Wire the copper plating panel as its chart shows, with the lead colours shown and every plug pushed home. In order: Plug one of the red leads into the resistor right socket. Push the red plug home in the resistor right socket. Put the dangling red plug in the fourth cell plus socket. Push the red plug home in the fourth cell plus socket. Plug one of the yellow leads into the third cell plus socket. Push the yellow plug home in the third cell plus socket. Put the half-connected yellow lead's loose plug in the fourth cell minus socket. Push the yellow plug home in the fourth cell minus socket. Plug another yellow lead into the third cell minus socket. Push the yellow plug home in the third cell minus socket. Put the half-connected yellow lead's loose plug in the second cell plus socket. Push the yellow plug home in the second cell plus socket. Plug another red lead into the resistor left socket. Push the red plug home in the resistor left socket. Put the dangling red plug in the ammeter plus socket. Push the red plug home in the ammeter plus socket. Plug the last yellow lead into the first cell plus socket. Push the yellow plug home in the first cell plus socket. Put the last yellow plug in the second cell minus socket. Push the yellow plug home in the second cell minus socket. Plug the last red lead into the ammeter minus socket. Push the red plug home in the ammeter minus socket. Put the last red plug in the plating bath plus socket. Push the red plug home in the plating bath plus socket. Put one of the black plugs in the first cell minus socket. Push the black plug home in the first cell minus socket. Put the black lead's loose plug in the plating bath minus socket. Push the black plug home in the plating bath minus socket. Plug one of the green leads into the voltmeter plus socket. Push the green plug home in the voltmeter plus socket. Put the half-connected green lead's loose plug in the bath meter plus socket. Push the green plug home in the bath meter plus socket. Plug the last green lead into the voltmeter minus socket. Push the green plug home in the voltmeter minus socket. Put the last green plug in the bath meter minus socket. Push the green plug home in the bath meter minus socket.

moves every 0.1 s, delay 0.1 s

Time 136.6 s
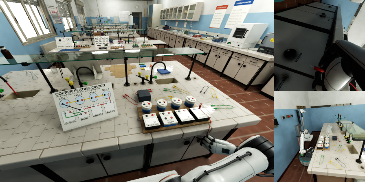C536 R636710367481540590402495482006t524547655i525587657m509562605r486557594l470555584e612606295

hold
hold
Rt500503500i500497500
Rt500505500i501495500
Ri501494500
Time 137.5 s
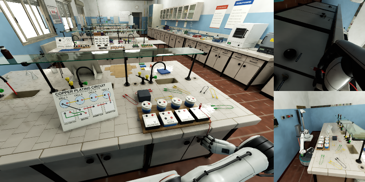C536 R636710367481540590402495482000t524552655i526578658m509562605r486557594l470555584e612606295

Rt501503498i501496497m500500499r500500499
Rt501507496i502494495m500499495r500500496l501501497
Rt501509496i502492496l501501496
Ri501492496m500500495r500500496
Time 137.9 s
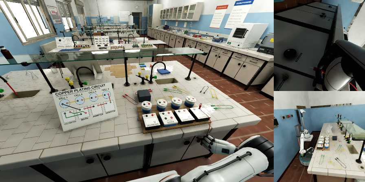C536 R636710367481540590402495482000t525552655i527577657m509561602r486557592l470556582e612606295

Rt501509496i501491496m500500495r500500496l501501496
Rr500500496
Rm500500496r500501496l500501497
Rm500500496r500501496l500501497
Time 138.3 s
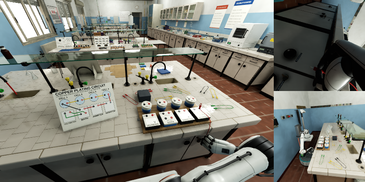C536 R636710367481540590402495482000t525552655i526577657m509561596r486557587l470557578e612606295

hold
Rm500501496r499501496l500501497
Rt501507497i501494497m500501498r500501498
Rt500502499i500498499m500500501r500500501l500500501
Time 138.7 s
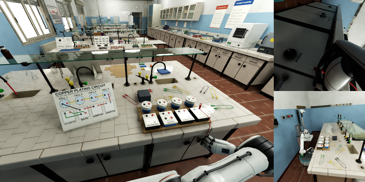C536 R636710367481540590402495482000t525552655i526577657m509562591r486558582l469559574e612606295

Rt500499500i500501500
Rt500498500
Rt500498500i500502500
Rt500497500i500503500m500500501r500500501
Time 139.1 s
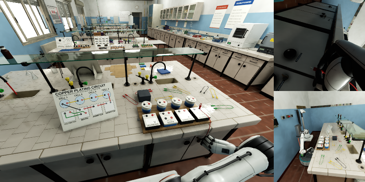C536 R636710367481540590402495482000t525550655i526578657m509562593r486558584l469558575e612606295

Rt500495500i499508500m500500506r500499503l501498504
Rt500497500m499500509l500498505
Rt500499500m499500509r500500503l500500504
Ri499501499m500500503r500500503l500500502
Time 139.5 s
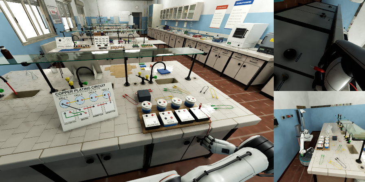C536 R636710367481540590402495482006t524546655i525586657m509561602r486557587l469557580e612606295

R499499501m500500503l500500502
R500500503r499500503l500500502
R500500505r499500503l500500502
Rm500501501r500500503
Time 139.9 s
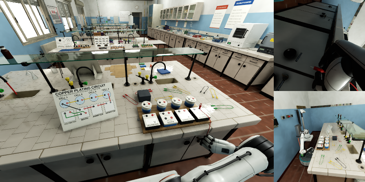C536 R636710368481541589402495482006t524547655i525587657m509561604r486557590l469557582e612607296

R499499502m500501501r500500503l501499501
Rl501499501
Rl501499501
hold
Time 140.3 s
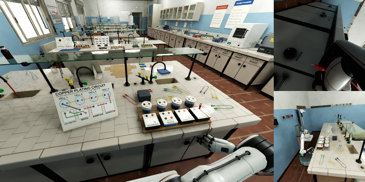C536 R636710369481541589402495482006t524547655i525587657m509562605r486557594l470556584e612607296

Rt500502500i500498500
Rt500505500i501495500
hold
Rt500504500i501495500
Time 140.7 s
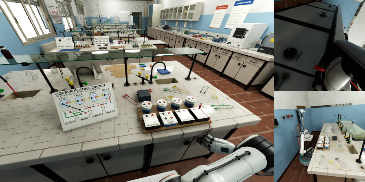C536 R636710369481541589402495482001t524550655i526584657m509562605r486557594l470556584e612607296

Rt500503500i500495500
Rt500499499i500499499
Rt501503497i501497497m500500498r500501497l500500498
Rt501506496i501494496m500499495r500500496l501500496
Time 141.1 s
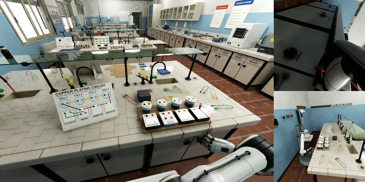C536 R636710369481540589402495482000t524551654i526581656m509562605r486557593l470556584e612607296

Rt501508497i501493497r500500496l501501496
Ri501493497m500500495r500500496l501501496
Rt501508497i501493497m500500495r500500496l501501497
Rm500500496r500501496l501501497
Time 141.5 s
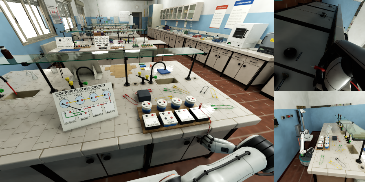C536 R636710369481540590402495482000t525552654i526580656m509562599r486557588l470557579e612607296

Rm500500496r500501496l500501497
Rm500500496r500501496l500501497
Rm500500496r500501496l500501497
R500499499i501492497m500501496l500501497
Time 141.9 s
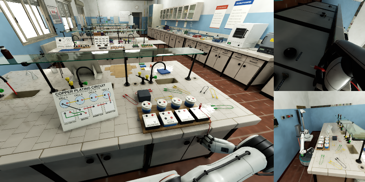C536 R636710369481540590402495482000t525552654i526580656m509561592r486558582l470558575e612607296

R501497495r499501497
R502493489499501499500
R503486481499502499500m500502499r499502499
R504478474498502499500
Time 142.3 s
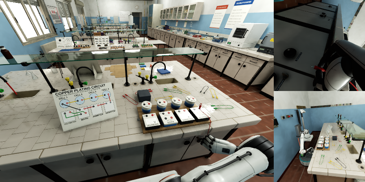C536 R637708366483541589402496483000t525552654i526580656m509563590r486559580l469559573e612602293

R505464468496503499500
R505450465495505499500
R504440466494506499500
R503437469493506499500
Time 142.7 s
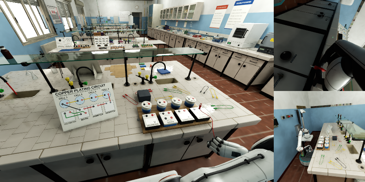C536 R640691352490547588400497491000t525552654i526580656m509564589r485560580l469559573e604582283

R503435473493507499500
R502433478494508500500
R499434496495508500500
R496436516497508499500
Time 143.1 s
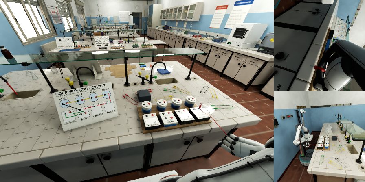C536 R643663341503555583400499504000t525552654i526580656m509564589r485560580l469559573e588562276

R492440534499509499500
R491445544501509499500
R491450548503508500500
R490452549504508501500
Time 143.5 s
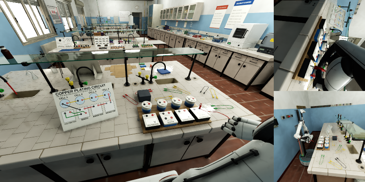C536 R641638356515557581402501518000t525552654i526580656m509564589r485560580l469559573e572551279

R489456553506508502500
R489462558508506502500
R490480562508503501500
R489497566509500499500
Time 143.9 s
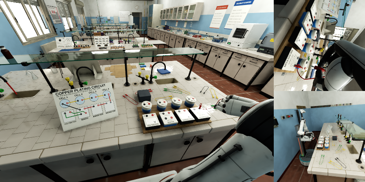C536 R637621384522551583404496528000t525552654i526580656m509564589r485560580l469559573e567550284

R489511567509497498500
R489517567508496498500
R489521565507497498500
R489522562507497498500
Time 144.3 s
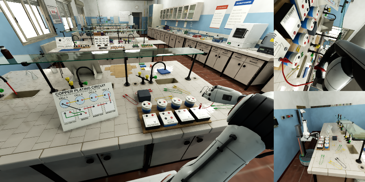C536 R632626410519544588403495523000t525552654i526580656m509564589r485560580l469559573e574557297

R490522552506497499500
R492521539505498499500
R494519528
R495517520503500499500
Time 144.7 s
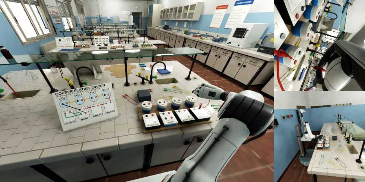C536 R628636432515538591402495519000t525552654i526580656m509564589r485560580l469559573e579567308

R497511511
R498504503
hold
hold
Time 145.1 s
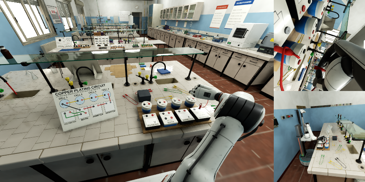C536 R627639436516536592402495519000t525552654i526580656m509564589r485560580l469559573e580569310

hold
hold
R500501499
R500503499
R499504499
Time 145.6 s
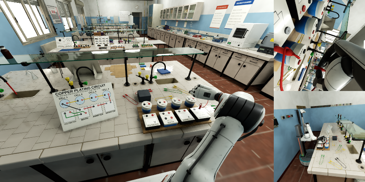C536 R627640436516536592402495519000t525552654i526580656m509564589r485560580l469559573e580569310

R499504499
R499503499
R500503499
R499504499
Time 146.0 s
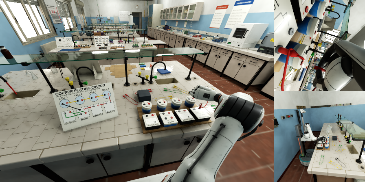C536 R627642436516536592402495519000t525552654i526580656m509564589r485560580l469559573e581570311

R499504499
R499504499
R500504499500500501500
R499504499
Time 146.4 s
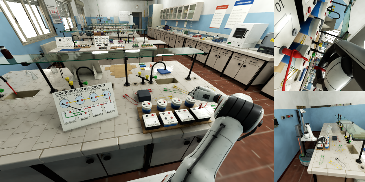C536 R628644436516536592402495519000t525552654i526580656m509564589r485560580l469559573e581571311

R499504499
R499503499
R499503499
R499503499
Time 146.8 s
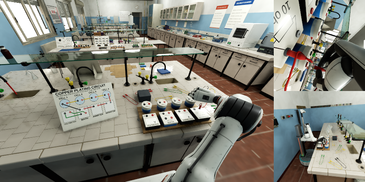C536 R628646436515536592402494519000t525552654i526580656m509564589r485560580l469559573e582572312

R499504499
R499504499
R499503499
R499502499
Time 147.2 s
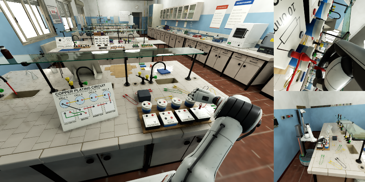C536 R627648436515536592402494519000t525552654i526580656m509564589r485560580l469559573e582573312

R499502499
R500502499
R500502499
R499502499
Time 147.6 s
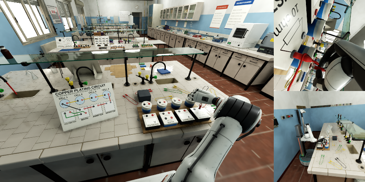C536 R628649436515536592402494519000t524552654i526580656m509564589r485560580l469559573e583573312

R499503499
R499499499
hold
hold
